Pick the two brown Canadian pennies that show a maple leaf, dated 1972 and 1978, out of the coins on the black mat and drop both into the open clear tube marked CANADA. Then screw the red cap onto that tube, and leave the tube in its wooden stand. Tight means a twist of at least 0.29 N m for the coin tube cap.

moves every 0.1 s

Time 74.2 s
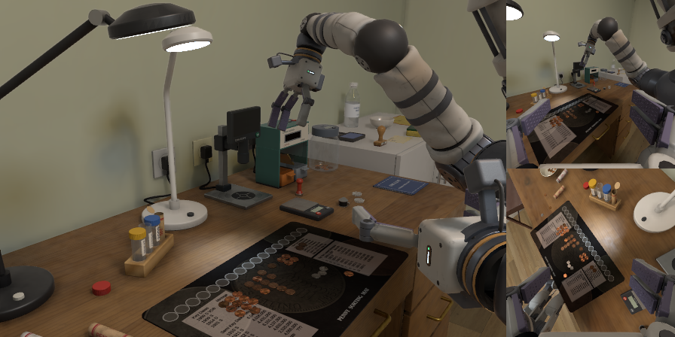C517 R520550497472590466467524591120e555506453 L547548372489507599599498511120e613544284

hold
R498501500
R492505500499502501500
R481511500496505503500e499501505
R468518500493508506500e499500509
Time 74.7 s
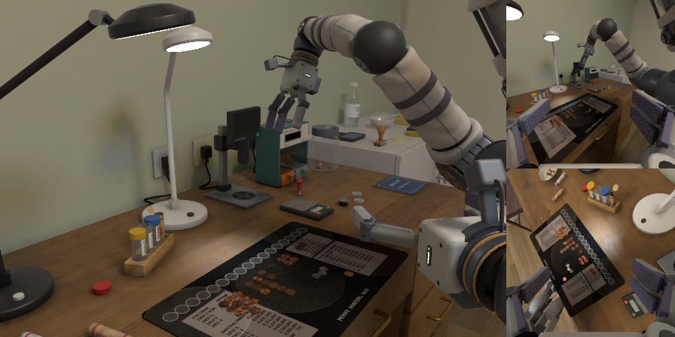C517 R516552497470589465469525592120e555506454 L547548372489507599599498511120e613545284

R456523498490512509500e498501512
R445526493486517510500e497502513
R437526487481522511500e496503515
R431523482475527511500e497503517
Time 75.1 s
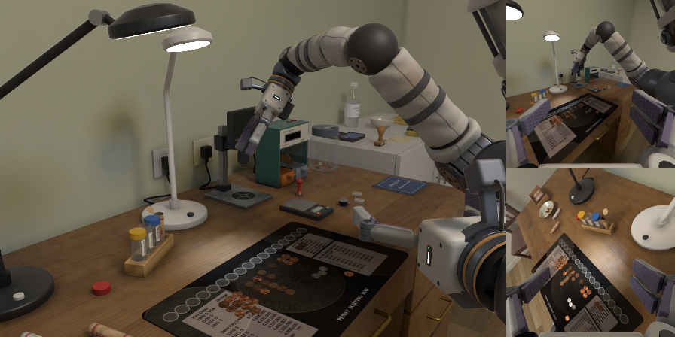C517 R498561495454579458483538591120e553507460 L547548372489507599599498511120e613545284

R430520477469531509500e497503518
R431515473463535507500e498503518
R437509472458537503500e499503517
R446506472453537498500e499503517
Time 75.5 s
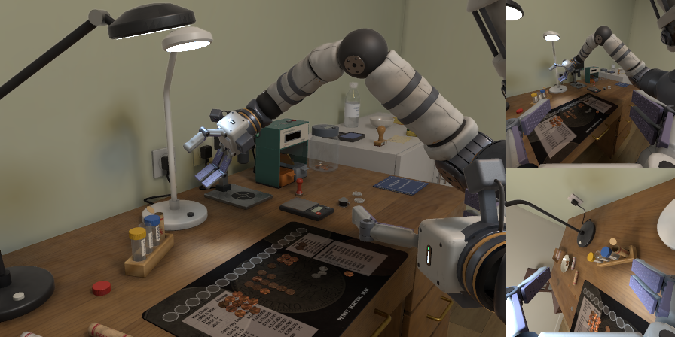C517 R466570484425548455517581557120e551510468 L547548372489507599599498511120e613545284

R455504472451535494500e500502516
R464504471451533490500e501502516
R474505471453528488500e501503514
R483504472457523487500e502502512
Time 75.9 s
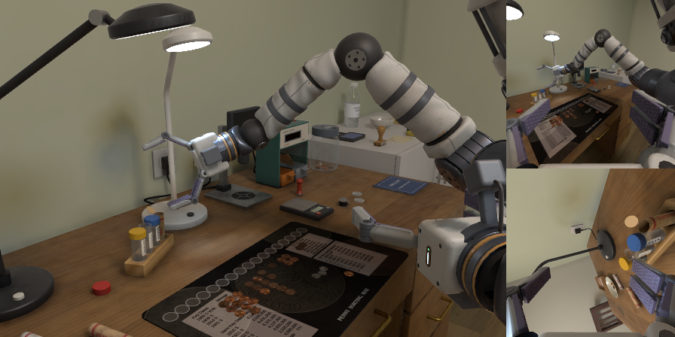C517 R451571473412532465537592489120e551511475 L547548372489507599599498511120e613544284

R489503474462518487500e502501510
R494503477470514488500e502501508
R497501483478509490500e502500506
R500501490488504494500e501500504
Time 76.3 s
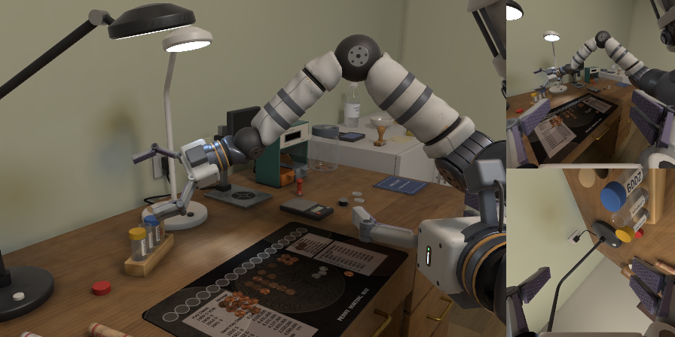C517 R447573462410532471543563435120e551512478 L547548372489507599599498511120e613545284

R500500495495501498500e501500503
hold
hold
hold
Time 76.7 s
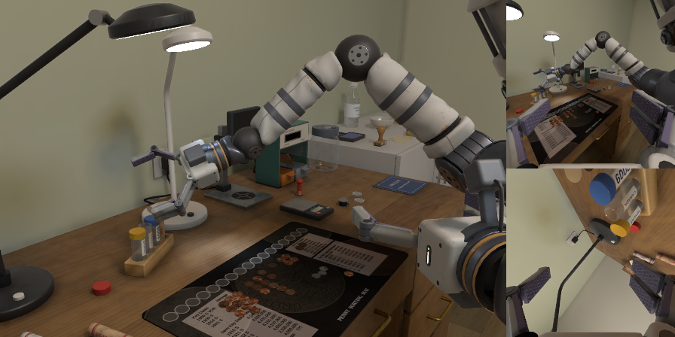C517 R447573461410532471543559432120e551512478 L547548372489507599599498511120e613545284

hold
R499500500
R496502497501500499500
R491505493502500497500e495506501
R485508487503501496500e492511504
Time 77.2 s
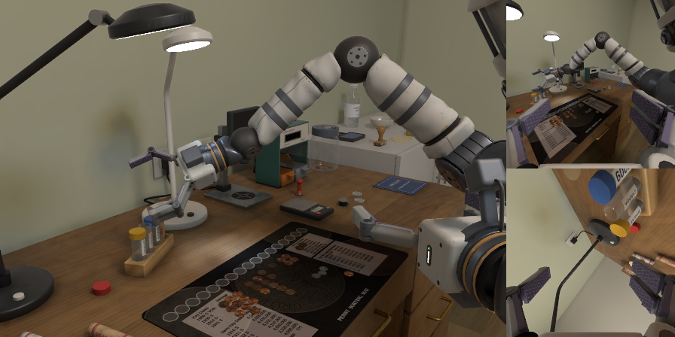C517 R445574460411534471544560433120e550513478 L547548372489507599599498511120e613544284

R481509484504501494500e489516505
R480510483503501491500e487520505
R480510485502501489500
R482509489501501486500e486527507
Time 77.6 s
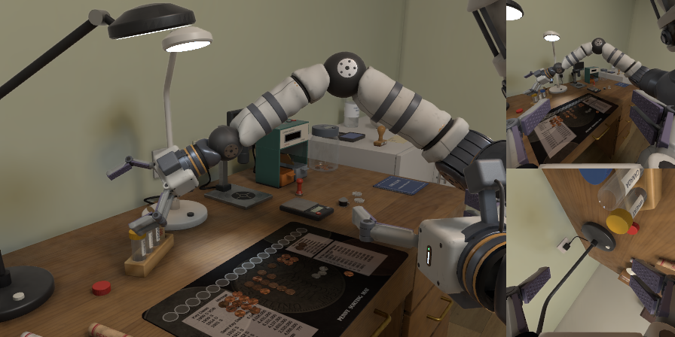C517 R437578453415546474550557435120e545521480 L547548372489507599599498511120e613544284

R487508496499501484500e488529509
R494507503496500482500
R501507512493499482500
R508506519490497482500
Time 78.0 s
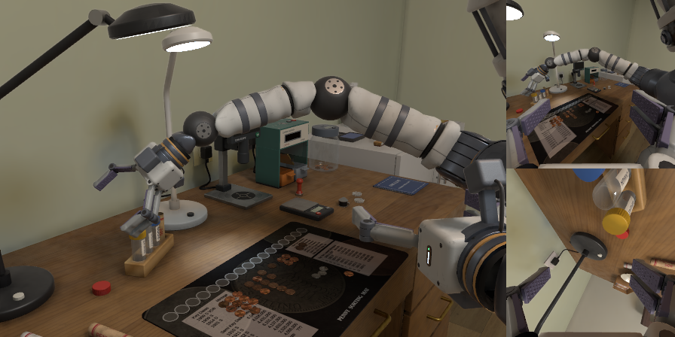C517 R433581453427563473561543433120e540533484 L547548372489507599599498511120e613545284

R514506523488495482500e496529512
R518505525487495484500e497528513
R520505525487495487500e498522510
R520504522488495490500e499517508 Le499501500
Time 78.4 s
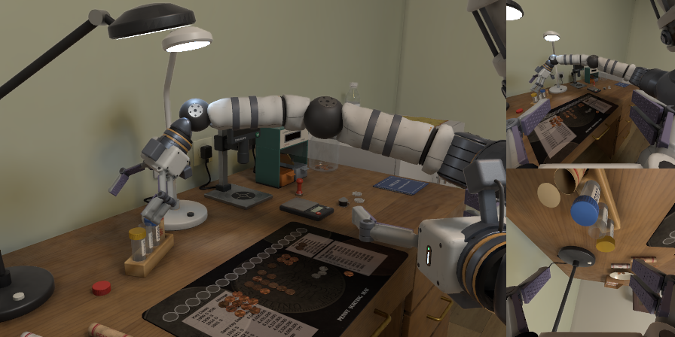C517 R440583463445572458572515432120e539544489 L547548372489507599599498511120e613545284

R517502517490496493500e500512507
R511501511494497496500e500508503
R506502504497498498500
hold
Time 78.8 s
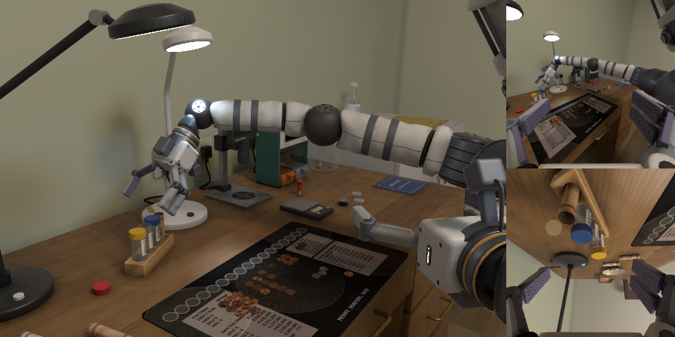C517 R446584469454570446576501436120e539548491 L547548372489507599599498511120e613545284

R500500500
hold
hold
R500502500500500500460
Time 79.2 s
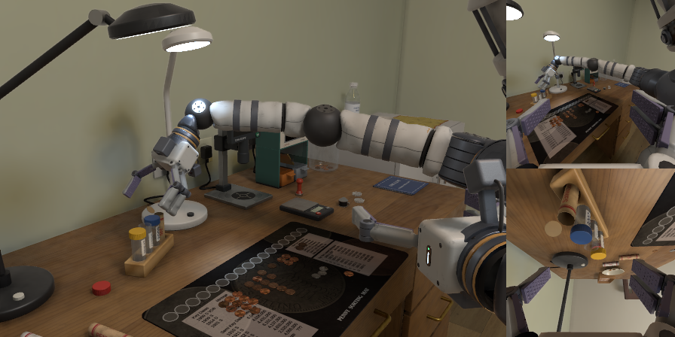C517 R446584469454570446577500436120e539548491 L547548372489507599599498511120e613545284

R500504500500500500460
R500506500500500500460
R500505500
R500505501
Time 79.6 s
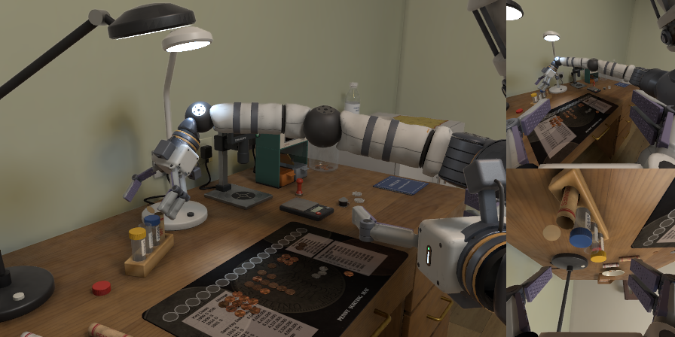C517 R446586469454570446577500436109e539548491 L547548372489507599599498511120e613545284

R500505501500500500460
R500506501500500500460
R501506500500500500460
R501507500
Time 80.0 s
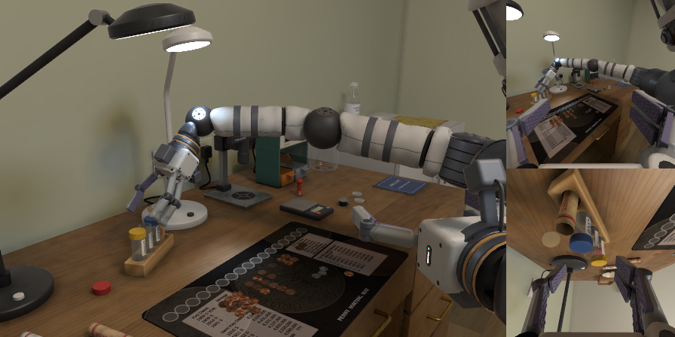C517 R446588469454570446577500436080e539549492 L547548372489507599599498511120e613545284

R500508500
R500510500
R500510500
R500507501
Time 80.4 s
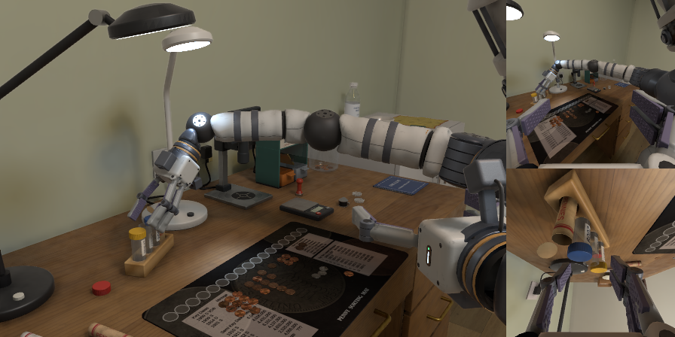C517 R446592469454570446577500436053e539551493 L547548372489507599599498511120e613545284

hold
hold
R500500500500500500480
hold
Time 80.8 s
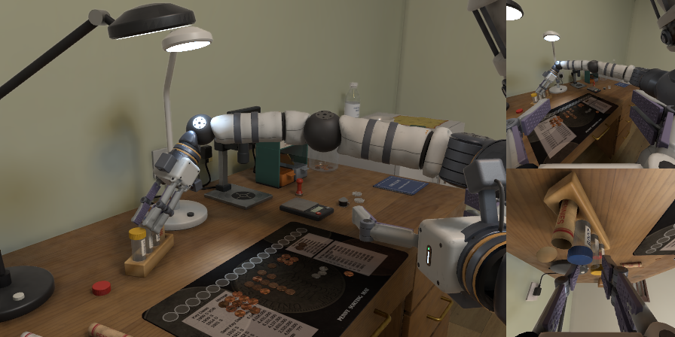C517 R446593470454570446577500436029e539551493 L547548372489507599599498511120e613545284

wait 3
R500500500500500500494
hold
hold
R500495500
R500490500
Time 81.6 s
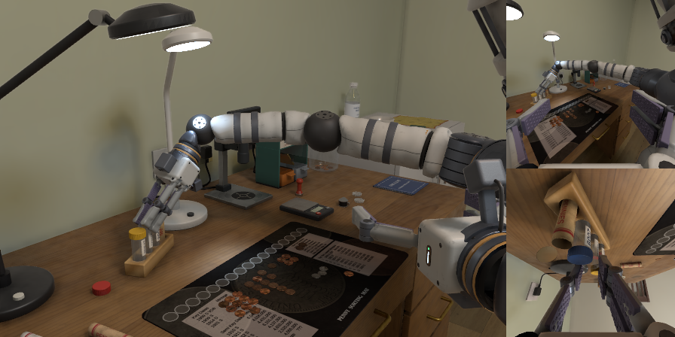C517 R446592470454570446577500436025e539551493 L547548372489507599599498511120e613545284

R500483500
R500481500
R500482499
R500487499
